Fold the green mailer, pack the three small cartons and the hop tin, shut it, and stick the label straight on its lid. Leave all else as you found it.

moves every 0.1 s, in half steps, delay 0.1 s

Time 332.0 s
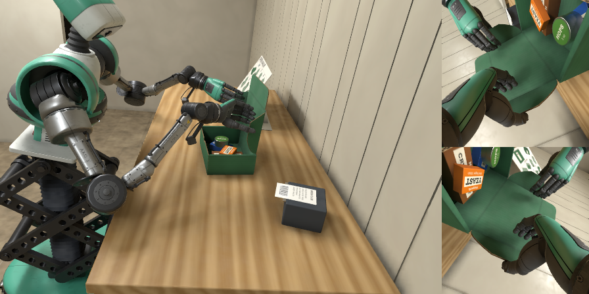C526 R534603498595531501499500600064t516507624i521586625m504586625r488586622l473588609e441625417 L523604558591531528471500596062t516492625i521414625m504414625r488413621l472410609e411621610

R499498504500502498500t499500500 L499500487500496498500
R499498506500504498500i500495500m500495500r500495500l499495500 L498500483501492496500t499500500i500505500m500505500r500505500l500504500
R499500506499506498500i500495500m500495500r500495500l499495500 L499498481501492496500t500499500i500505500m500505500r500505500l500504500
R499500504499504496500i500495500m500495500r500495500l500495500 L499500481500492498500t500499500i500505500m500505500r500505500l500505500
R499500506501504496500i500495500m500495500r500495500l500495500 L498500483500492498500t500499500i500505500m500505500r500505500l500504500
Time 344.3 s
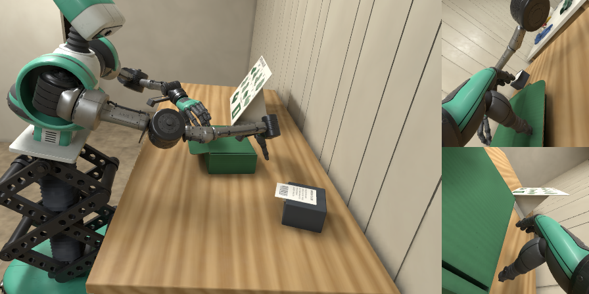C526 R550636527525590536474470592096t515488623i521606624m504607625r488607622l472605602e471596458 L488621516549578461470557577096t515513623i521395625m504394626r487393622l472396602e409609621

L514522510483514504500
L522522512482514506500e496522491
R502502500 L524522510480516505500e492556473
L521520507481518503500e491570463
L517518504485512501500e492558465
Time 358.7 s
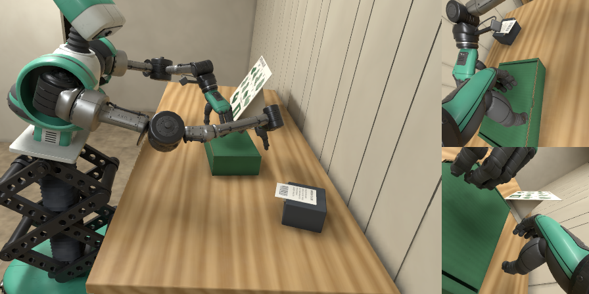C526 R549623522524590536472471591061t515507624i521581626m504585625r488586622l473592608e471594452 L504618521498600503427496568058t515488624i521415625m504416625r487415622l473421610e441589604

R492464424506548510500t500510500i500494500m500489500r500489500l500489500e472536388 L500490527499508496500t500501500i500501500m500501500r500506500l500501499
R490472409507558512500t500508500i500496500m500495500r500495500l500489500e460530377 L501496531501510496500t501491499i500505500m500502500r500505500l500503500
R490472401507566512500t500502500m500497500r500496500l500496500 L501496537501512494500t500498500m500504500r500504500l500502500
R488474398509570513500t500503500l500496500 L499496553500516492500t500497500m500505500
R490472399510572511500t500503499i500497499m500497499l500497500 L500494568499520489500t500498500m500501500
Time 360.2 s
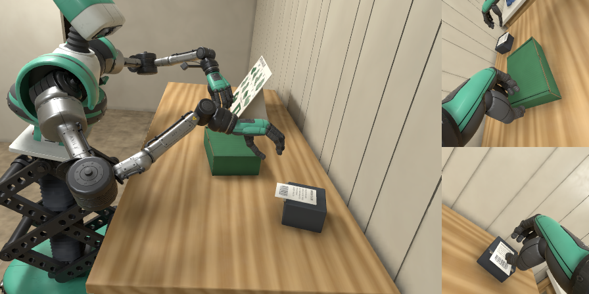C526 R545605452556582492582443492032t515523624i521571625m504570625r488571621l473573609e441607399 L506612558519598499461509592032t515477624i521430626m504430626r487429622l472427609e420589623

R500502482502520499500 L499498506
L500500502
R500502498
hold
hold
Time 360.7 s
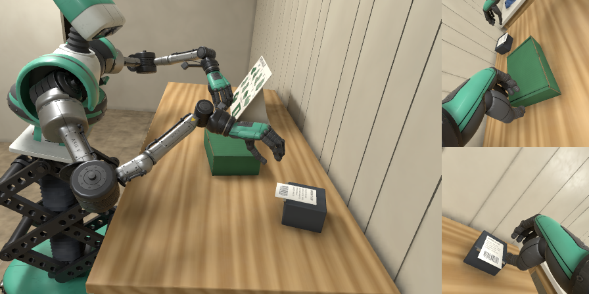C526 R545606448556582487579442481032t515523624i521571625m504570625r488570621l473573609e441608401 L506612560520598499462509592032t515477625i521430626m504429626r487429622l472427609e420589623

hold
R500500502
R499500504
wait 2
R500498500
hold
R496516501498500491500e486500490
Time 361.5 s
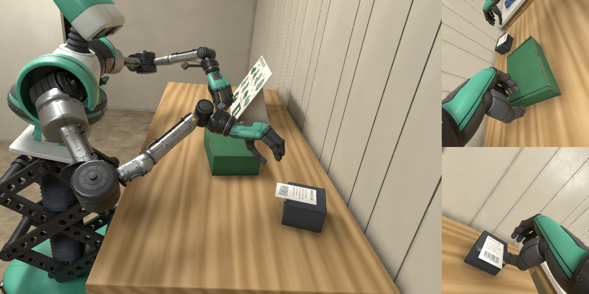C526 R545606449556582487580442481032t515523624i521571625m504570625r488571621l473573609e442608401 L506612560520598499462509592032t515477625i521430626m504429626r487429622l472427609e420589623

R487552501495502472500
R481580501490502456500
R483590504488500450500
R495584503489500454500e464546514
R515570499492500465500
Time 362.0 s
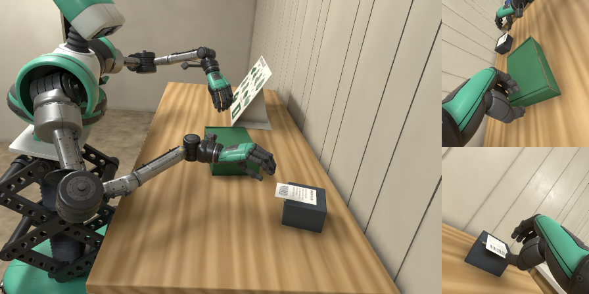C526 R543621449578559481558419486032t515523624i521571625m504570625r488570621l473573609e432615399 L506612560520598499462509592032t515477625i521430626m504429626r487429622l472427609e420589623

R521548497495498478500
R511524499
R502504499499500496500
hold
hold
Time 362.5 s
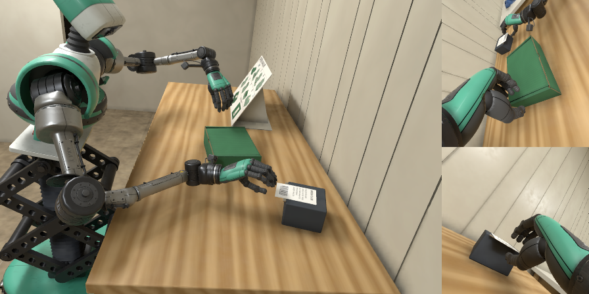C526 R546629448586547480545412489032t515523624i521571625m504570625r488570621l473573609e430621403 L506612560520598499462509592032t515477625i521430626m504429626r487429622l472427609e420588623

R500500500
R507502498
R522504493
R533506490
R537506491
R531504493
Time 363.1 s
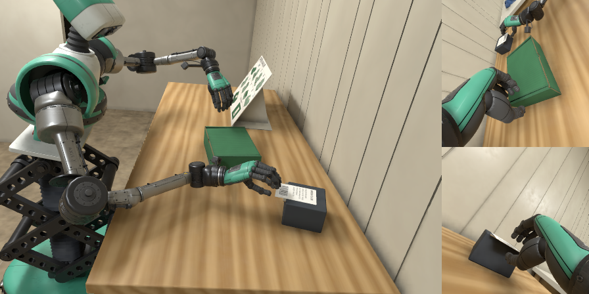C526 R550630447586547479545412489032t515523624i521571625m504570625r488570621l473573609e432621405 L506612560520598499462509592032t515477625i521430626m504429626r487429622l472427609e420588623

R514502495
R502500499
hold
hold
Rt500505500i500496500m500495500r500495500l500496500
hold
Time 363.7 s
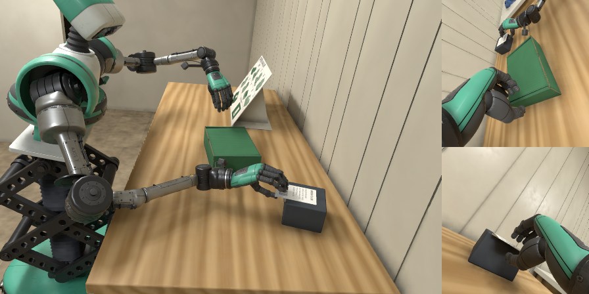C526 R554630446586547479545412489032t515523624i521570625m504570625r488570622l473573609e434622406 L506612560520598499462509592032t515477625i521430626m504429626r487429622l472427609e420588623

Ri500496500m500495500r500495500l500495500
Rt499504500i500496500m500495500r500495500l500495500
Rt499504500i500496500m500495500r500495500l500495500
Rt500504500i500496500m500494500r500495500l500495500
Rt500504500i500496500m500494500r500495500l500495500
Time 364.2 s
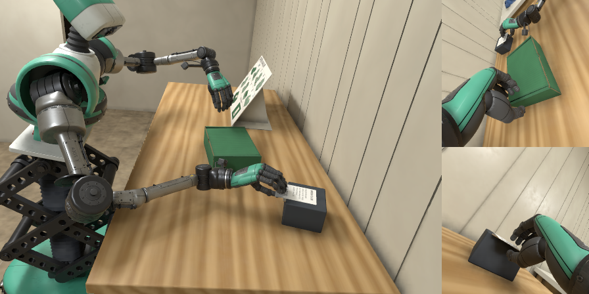C526 R554630446586547479545412489018t515530624i521564625m504562626r488562622l473565609e434622406 L506612560520598499462509592032t515477625i521430626m504429626r487429622l472427609e420588623

Rt500504500i500496500m500494500r500495500l500495500
Rt500504500i500495500m500494500r500495500l500495500
Rt500504500i500495500m500494500r500495500l500495500
Rt500504500i500495500m500499499r500495500l500494500
Rt500505500i500495500
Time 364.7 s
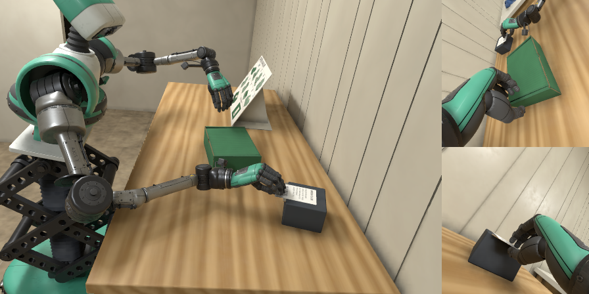C526 R554630446586547479545412489004t515537624i521556625m504554627r488554622l473557609e434622406 L506612560520598499462509592032t515477625i521430626m504429626r487429622l472427609e420588623

Rt500500499i500495500
Rt500503499i500499499m500496499l500496500
Rt500506498i500498498r500498499
hold
Rt501506498
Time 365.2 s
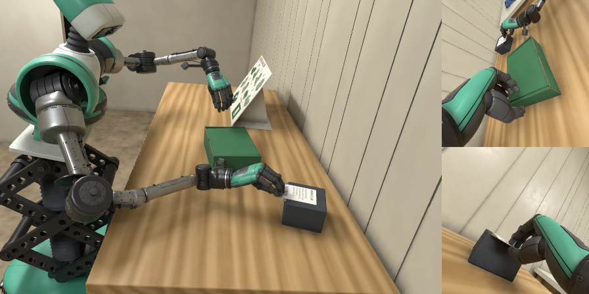C526 R554630446586547479545411489001t515538624i521554625m504554626r487552622l473550610e434622406 L506612560520598499462509592032t515477625i521430626m504429626r487429622l472427609e420588623

R500496498
R500482498
R500468498m501496499
R502456499
R498446500m500498499
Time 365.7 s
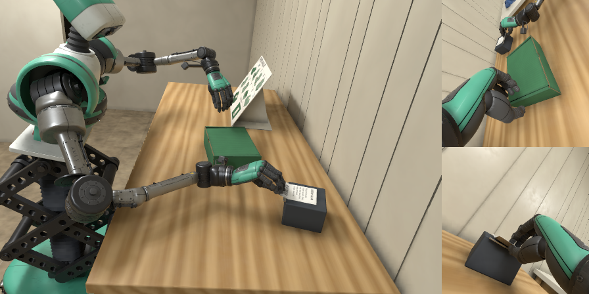C526 R554626446586547479545412489000t516540623i521553624m504552625r487551621l473550610e434620405 L506612560519598499462509592032t515477625i521430626m504429626r487429622l472427609e420589623

R491438502t499503500i500498500e508478483
R483430504e505474481
R473424508e501476480
R469424507t500504499i500496499m500498499l500499500e500476482
R471438507
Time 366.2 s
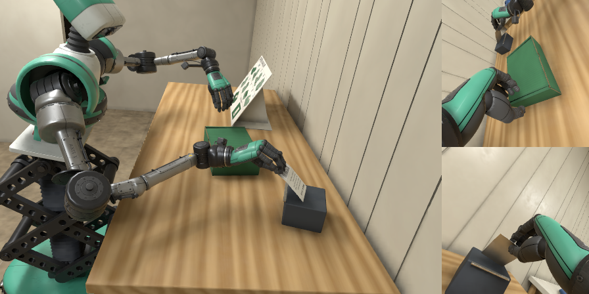C526 R550608447586547480545412489000t515540624i521553625m504552625r487550621l473550610e435614400 L506612560520598499462509592032t515477625i521430626m504429626r487429622l472427609e420589623

R480454505
R489478501
hold
R500500500
hold
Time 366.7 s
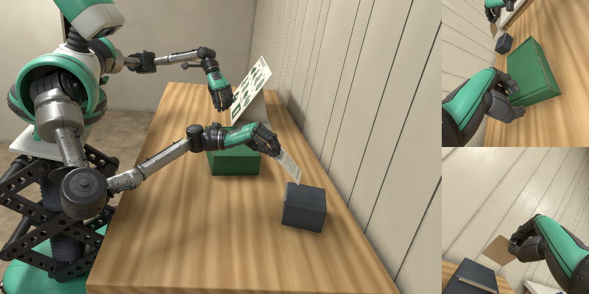C526 R547600448586547480546412489000t515540624i521553625m504552625r487550621l473549610e435613399 L506612560520598499462509592032t515477625i521430626m504429626r487429622l472427609e420589623

R495498519500498500500
R485498560500492500500
R476498595500486502500e520522534
R473496609500482502500e525522539
R471494608500482500500e525524541
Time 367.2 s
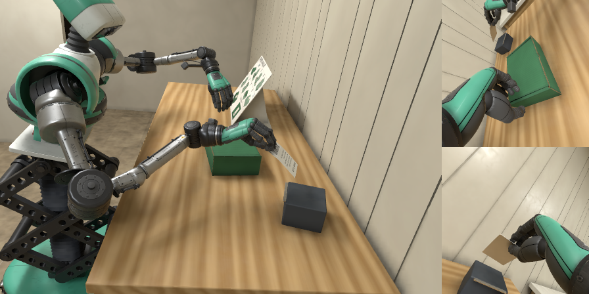C526 R544600459587548484547412491000t515540624i521553625m504552625r487550621l473549610e437616403 L506612560520598499462509592032t515477625i521430626m504429626r487429622l472427609e420588623

R468498605500482500500e522526545 L498498500
R464496602500482500500e518522544
R459496601500482500500e516520545
R451496597500484500500e516520545
R447498596500484500500e513522547
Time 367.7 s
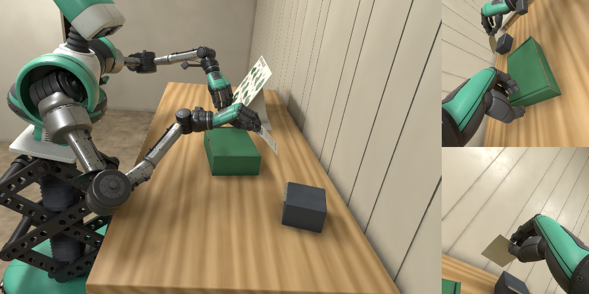C526 R534599491588548499548412500000t515540624i521553625m504552625r487550621l473549610e444623418 L505612560520598499462509592032t515477625i521430626m504429626r487429622l472427609e420588623

R447498596502482500500e511520548
R444496593502482500500e510518550
R441496590500484502500e508518551 L500498500
R442498586500486502500e507516553
R454496569500488500500
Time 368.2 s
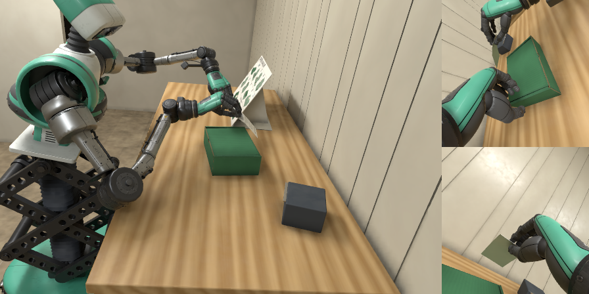C526 R520599514587548511548412506000t515540624i521553625m504552625r487550621l473549610e446627429 L506612560519598499462509592032t515477625i521430626m504429626r487429622l472427609e420589623

R477498535
hold
hold
hold
hold
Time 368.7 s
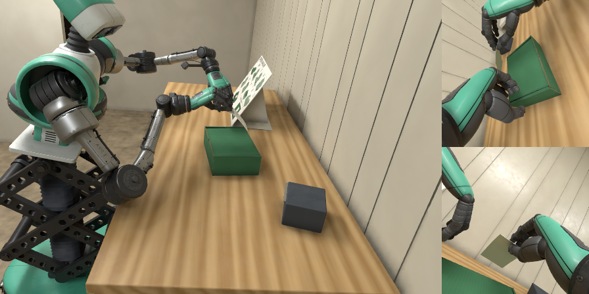C526 R514598523586548516548413508000t515540624i521553625m504552625r487550621l473549610e447629435 L506612560520598499462509592032t515477625i521430626m504429626r487429622l472427609e420588623

hold
L498498501
hold
hold
hold
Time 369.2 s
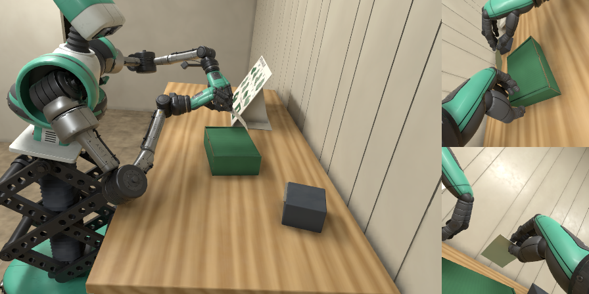C526 R514598523586548516548413508000t515540624i521553625m504552625r487550621l473549610e447629435 L505612560520598499462509592032t515477625i521430626m504429626r487429622l472427609e420588623

R502516490498494500500 L540500481501508511500
R505532479496490499500 L578502460503514519500
R509538471496490501500 L594504443504518524500
R508536475496490501500 L589504448504518524500
R504534484496492499500 L561500463502512515500
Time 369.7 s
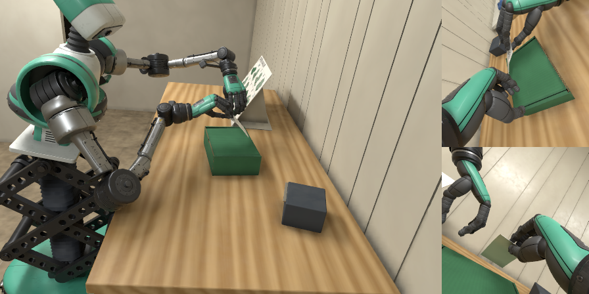C526 R516606518585549520547413515000t515540624i521553625m504552625r487550621l473549610e443628425 L522613551503600499472502596032t515477625i521430626m504429626r487429622l472427609e442586603

R500532492 L530500481502506507500
R492530498e491502487 L512498495
R488530499
R484530496 L500500498
R483530496
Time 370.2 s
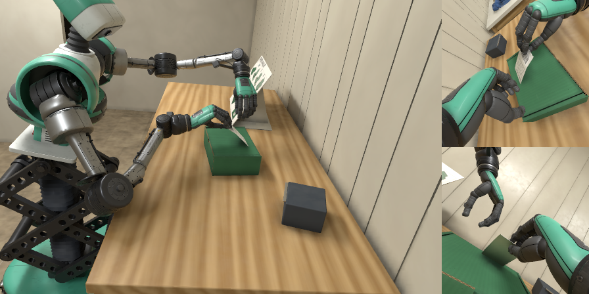C526 R514613517585549521546413516000t515540624i521553625m504552625r487550621l473549610e441628422 L526613548500600500475500597032t515477625i521430626m504429626r487429622l472427609e447583596

R480530497
R482530498 L500500498
R488526499 L503504480
R494518499 L506508458
R497512497 L509510447
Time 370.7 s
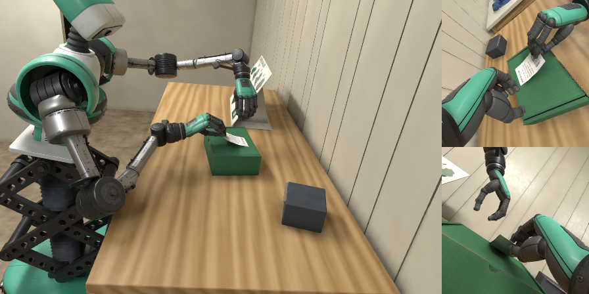C526 R510621517585549521546413516000t515540624i521553625m504552625r487550621l473549610e436631420 L527614544500600500475500597032t515477625i521430626m504429626r487429622l472427609e448584594

R497510497 L510510443
R498508500 L512520433
L515530421e521500450
L513538423
L511538439
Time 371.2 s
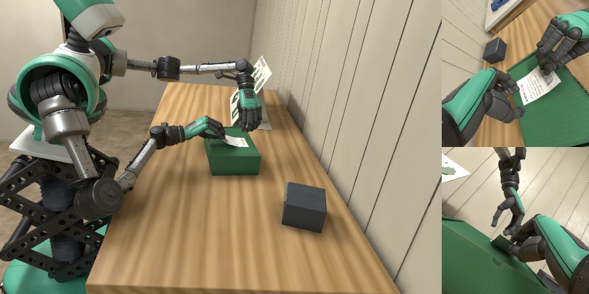C526 R510623516585549521546413516000t515540624i521553625m504552625r487550621l473549610e435631420 L530619527499600500475500597032t515477625i521430626m504429626r487429622l472427609e452584585

R498500500 L505546464
L501548488
L500532500
hold
hold
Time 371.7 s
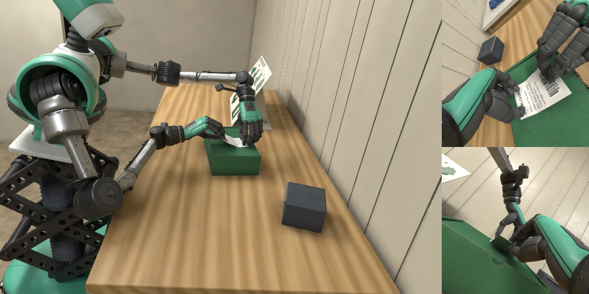C526 R510623516585549521546413516000t515540624i521553625m504552625r487550621l473549610e435631420 L531627521500600500475500597032t515477624i521430625m504430625r487429622l472427609e453588579

R502498500t500502499i500498499m500499500
Rt500501500i500499500m500499500 L500514502
R504496501t500499500i500501500m500501500r500501500l500501500 L500512502
Rt500498500i500502500m500502500r500502500l500502500
R498498500t500498500i500503500m500503500r500503500l500503500 Lt500499500
